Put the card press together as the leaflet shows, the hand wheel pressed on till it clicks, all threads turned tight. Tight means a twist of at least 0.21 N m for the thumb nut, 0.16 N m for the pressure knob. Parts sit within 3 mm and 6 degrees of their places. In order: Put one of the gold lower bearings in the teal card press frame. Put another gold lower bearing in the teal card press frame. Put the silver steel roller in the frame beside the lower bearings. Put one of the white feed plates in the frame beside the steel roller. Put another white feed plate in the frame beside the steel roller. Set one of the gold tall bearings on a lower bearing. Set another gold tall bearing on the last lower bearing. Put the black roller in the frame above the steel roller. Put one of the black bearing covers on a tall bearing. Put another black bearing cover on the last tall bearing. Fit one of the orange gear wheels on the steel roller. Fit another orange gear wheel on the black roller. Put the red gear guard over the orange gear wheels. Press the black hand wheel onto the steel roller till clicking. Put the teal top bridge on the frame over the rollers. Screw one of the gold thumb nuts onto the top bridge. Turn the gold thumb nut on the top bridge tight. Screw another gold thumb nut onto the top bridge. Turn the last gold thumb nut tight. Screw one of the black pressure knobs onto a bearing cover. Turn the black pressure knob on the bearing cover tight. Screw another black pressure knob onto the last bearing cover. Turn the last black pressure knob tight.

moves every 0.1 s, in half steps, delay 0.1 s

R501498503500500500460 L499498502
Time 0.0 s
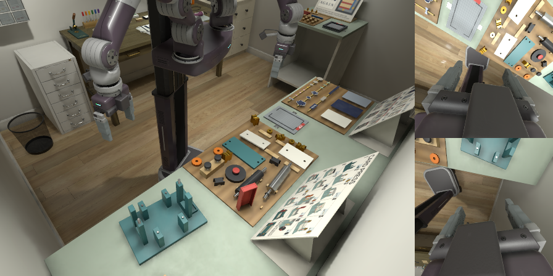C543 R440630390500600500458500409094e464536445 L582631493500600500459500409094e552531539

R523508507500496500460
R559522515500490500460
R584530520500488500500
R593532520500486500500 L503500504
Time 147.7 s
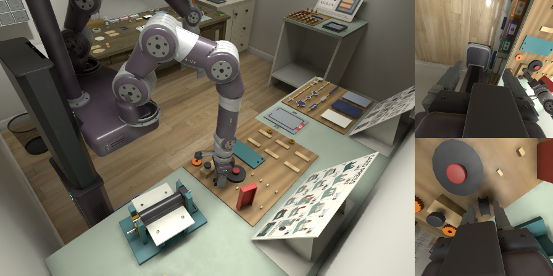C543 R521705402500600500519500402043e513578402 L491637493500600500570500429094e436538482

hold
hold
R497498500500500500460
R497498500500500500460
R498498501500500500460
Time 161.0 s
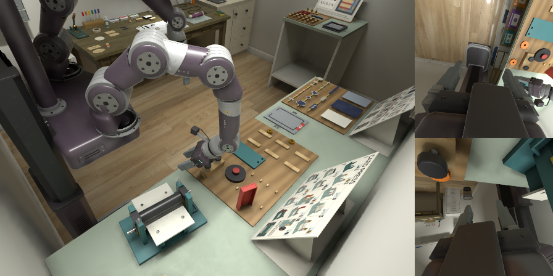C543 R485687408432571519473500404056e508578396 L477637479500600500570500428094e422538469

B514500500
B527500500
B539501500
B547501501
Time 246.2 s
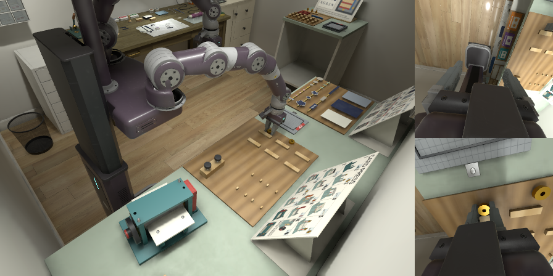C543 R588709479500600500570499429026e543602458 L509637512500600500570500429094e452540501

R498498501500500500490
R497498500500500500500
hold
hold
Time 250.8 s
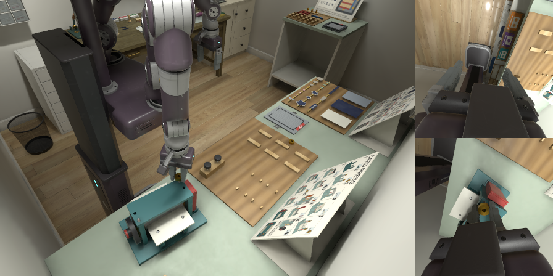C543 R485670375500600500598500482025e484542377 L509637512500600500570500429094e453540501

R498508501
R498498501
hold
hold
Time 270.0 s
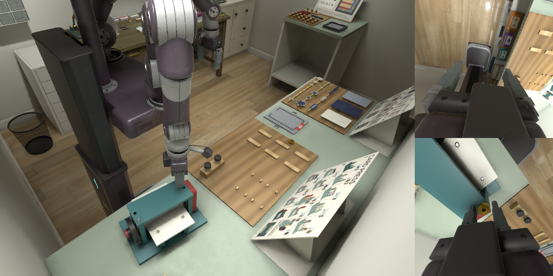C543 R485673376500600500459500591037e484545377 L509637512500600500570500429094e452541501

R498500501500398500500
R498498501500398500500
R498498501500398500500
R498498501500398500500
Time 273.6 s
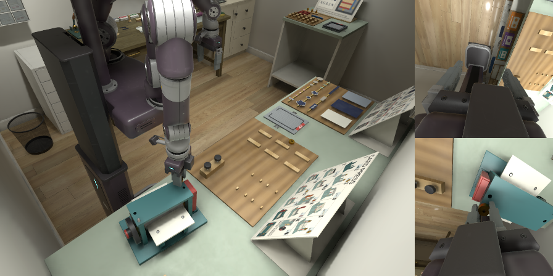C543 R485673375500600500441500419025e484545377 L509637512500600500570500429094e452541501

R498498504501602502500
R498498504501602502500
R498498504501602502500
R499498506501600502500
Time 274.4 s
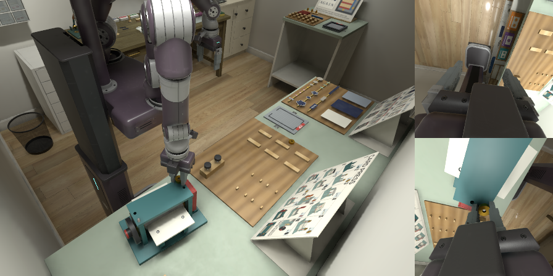C543 R485673375501600500414501550025e484545377 L509636512500600500570500429094e452541501

R501498504501602502500
R501498504501600502500
R502498503500600500500e502500496 Le500502500
R502498503500602500500
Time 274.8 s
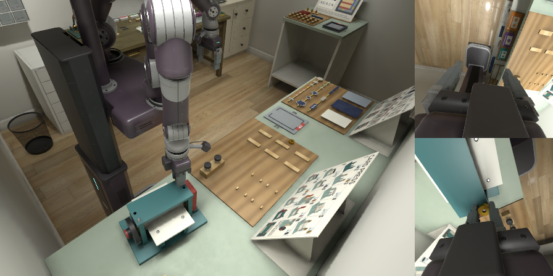C543 R485673376500600500474500597025e485545376 L509636512500600500570500429094e452541501

R502498503500600500500
R502498503500602500500
R502498503500602500500
R501498502500600500500
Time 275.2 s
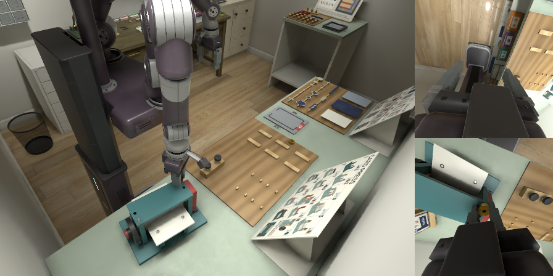C543 R485673376500600500559500581025e484545377 L509636512501600500570500429094e452541501

R501498502500594500512
R501498502500558500500
R501498502500512500500
R498498501500460500500
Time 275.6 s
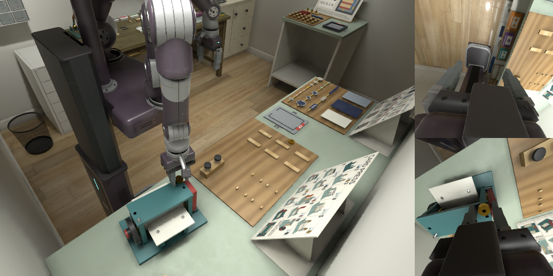C543 R485673376500600500587500549037e485545377 L509637512500600500570500429094e452541501

R498498501500418500500
R498498501500400500500
R498498501500398500500
R498500501500398500500
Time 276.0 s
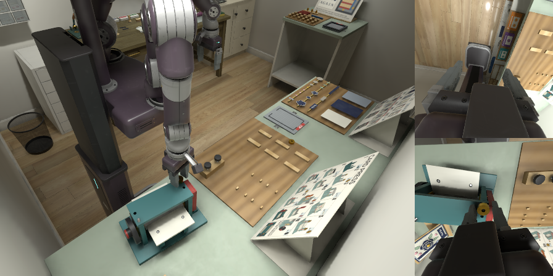C543 R485673376500600500544500590037e485545377 L509637512500600500570500429094e452541501

R498500501502396499500
R498498501502398499500
R498498501499400498500
R498498501499398498500
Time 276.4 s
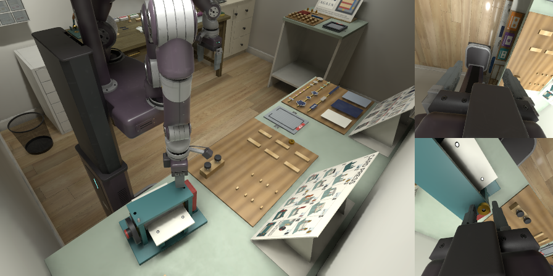C543 R485673376500600500467500594037e485545377 L509637512500600500570500429094e452541501

R498498501500400500500
R498498501500400500500
R498498501502398499500
R498498501502398499500
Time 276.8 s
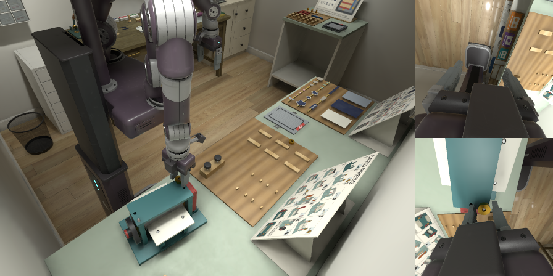C543 R485673376500600500410500544037e484545377 L509637512500600500570500429094e452541501

R498500501500398500500e502500499 Le500502500
R498500501500398500500
R498498501500400500500
R498498501500398500500
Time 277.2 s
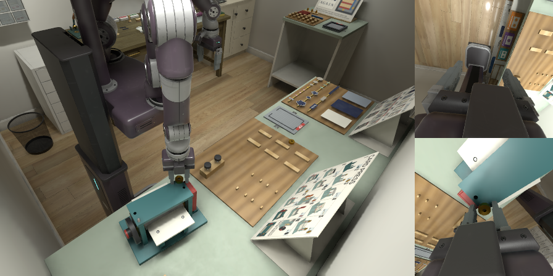C543 R485673376500600500405500468037e484545377 L509637512500600500570500429094e452541501

R500498503500398500500
R498498501499400498500
R498498501499398498500
R498498501500400500500
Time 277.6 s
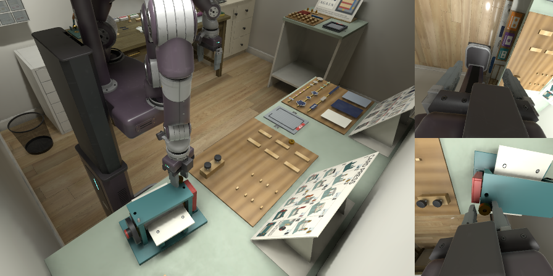C543 R485673376500600500456500410037e484545377 L509637512500600500570500429094e452541501

R498498501500398500500
R498500501500398500500
R498500501500400500500
R498498501500400500500
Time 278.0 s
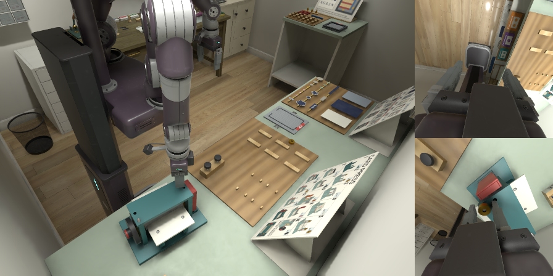C543 R485673376500600500542500409037e484546377 L509637512500600500570500429094e452541501

R498498501500400500500
R498498501500398500500e499500508
R498498501499406498500
R500498503500442497500
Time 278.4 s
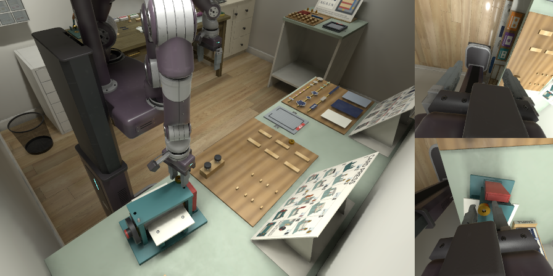C543 R485673376500600500590500456037e484545378 L509637512500600500570500429094e452542500

R498498501
R498500501500498500500
hold
R498498501
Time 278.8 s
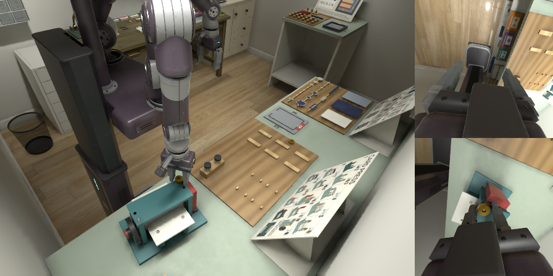C543 R485673376500600500596500471037e484546378 L509636512500600500570500429094e452542500

R498498501500500500463
hold
R498498501500508500500
R499498498498542501500
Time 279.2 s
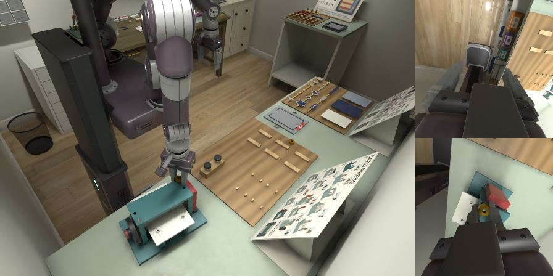C543 R485673376500600501596500471025e484546378 L509637512500600500570500429094e452542501

R500498500498578501500
R498498501500594500500e502500499
R498498501500598500500
R497498500500598500500
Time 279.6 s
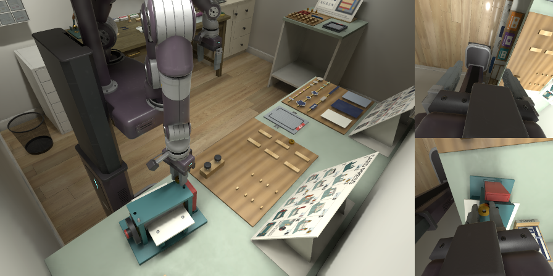C543 R485673376500600500556500417025e484546378 L509636512500600500570500429094e452541501

R498498501500598500500
R497498502500596500500
R497498502501596502500
R497498502501596502500
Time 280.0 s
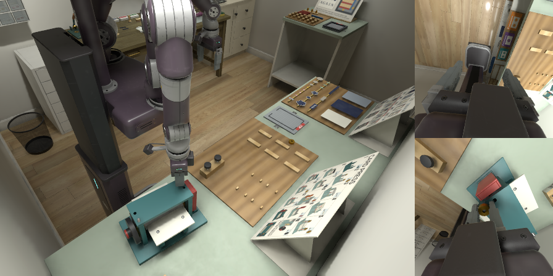C543 R485673376501600500494500400025e484545377 L509637512500600500570500429094e452541501

R497498502501596502500
R498498504501594502500
R498498504501596502500
R498498504501596502500
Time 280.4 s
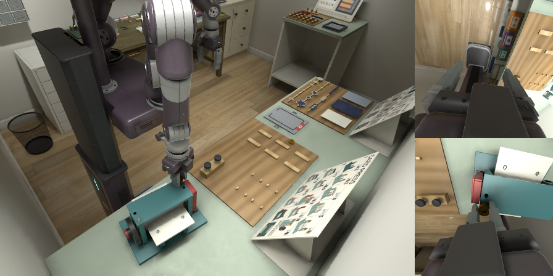C543 R485673375501600500422500438025e484546376 L509636512500600500570500429094e452541501

R498498504501594502500
R499498506501582502500
R499498506501568502500
R499498506501560502500
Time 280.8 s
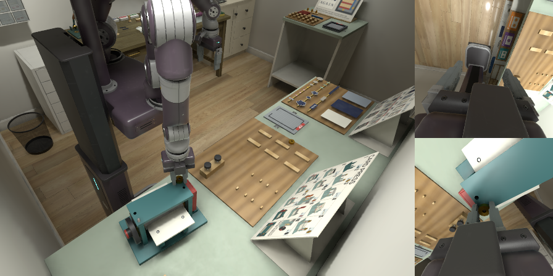C543 R485673375501600500400501490025e484546376 L509636512500600500570500429094e452541501

R499498506501558502500
R499498506501560502500
R499496506501560502500
R501496504501560502500
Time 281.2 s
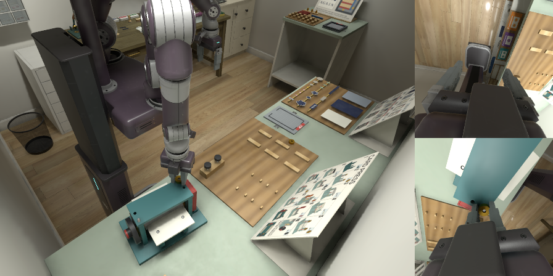C543 R485673375501600499407501536025e484546376 L509636512500600500570500429094e452541501

R502496506501558502500
R500498503500486500500
hold
hold
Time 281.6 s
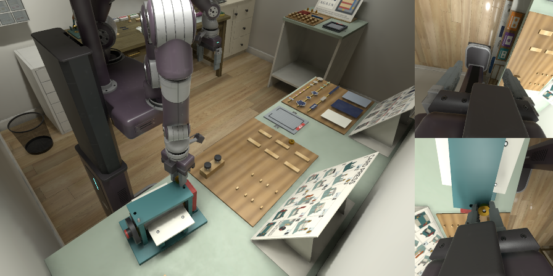C543 R485673375500600499411500546025e484546376 L509636512500600500570500429094e452541501

hold
hold
R500498503500510500500
R500498503500520500500
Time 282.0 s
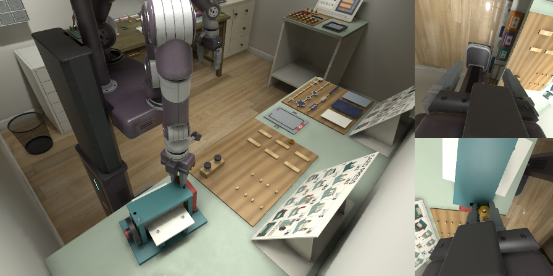C543 R485673375500600499413500549025e484546376 L509636512500600500570500429094e452541501

R500498503500522500500
R500498503500522500500
R500498503500516500500
hold
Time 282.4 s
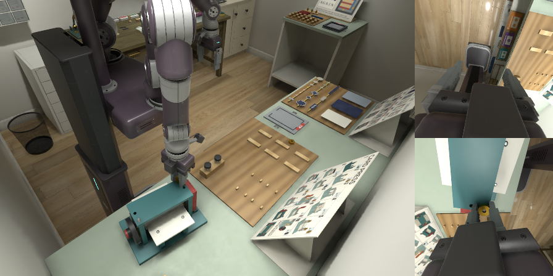C543 R485673375500600499420500560025e484546376 L509636512500600500570500429094e452541501

hold
R500498503499502498510
hold
R500498503500502500500
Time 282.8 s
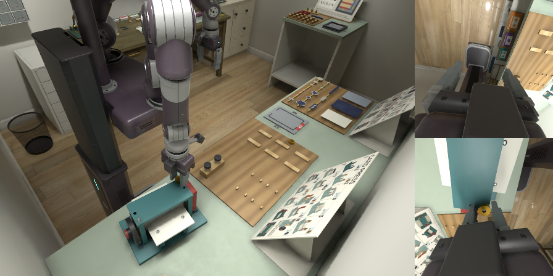C543 R485673375501600499420501560035e484545376 L509637512500600500570500429094e452541501

hold
R500492500
R502458503
R512428513
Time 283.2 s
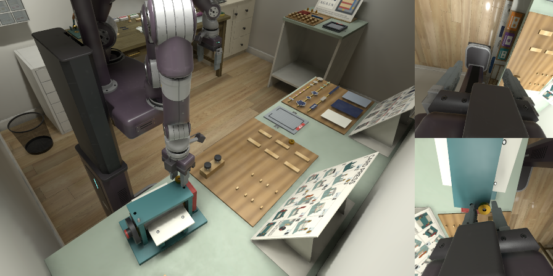C543 R485669376500600499420501561035e484542380 L509637512500600500570500429094e452541501

R543452533500502500500e533456545 Le500502500
R566492546500504500500e567494521
R549506531
hold
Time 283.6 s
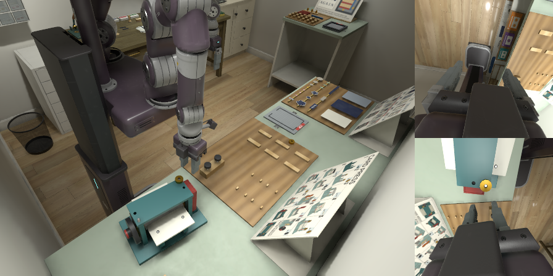C543 R496664383499600499422500562035e494537387 L509637512500600500570500429094e452542501

R504500502502500499511
R528506522
R564518545499502498500
R585524557500504500500
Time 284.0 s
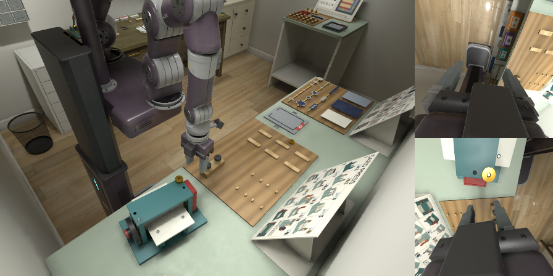C543 R506667389500600499422500563046e501539391 L508636512501600500570500429094e452542501

R590524556502504499500
R590524556
R586520554500502497500
R586518554500504497500
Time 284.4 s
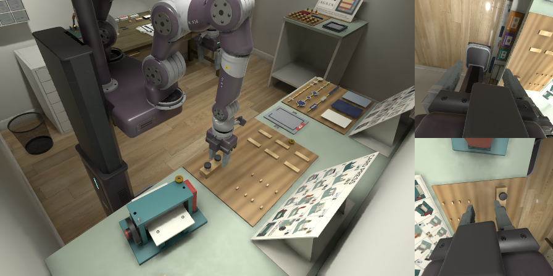C543 R523673400499600499424500564046e518545403 L509637512500600500570500429094e452542501

R591518555
R589518554502502499500
R586516551502504499500
R573512543
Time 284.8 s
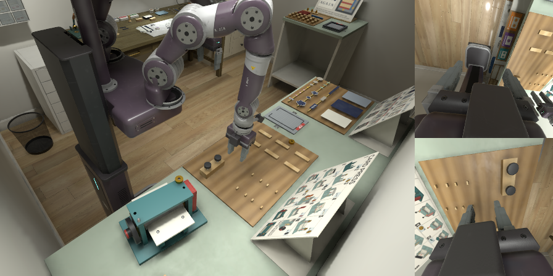C543 R541678412499600500425500567046e533551413 L509637512500600500570500429094e452542501

R556510533500502497500
R545508524
R542506524499502498500
R549510531
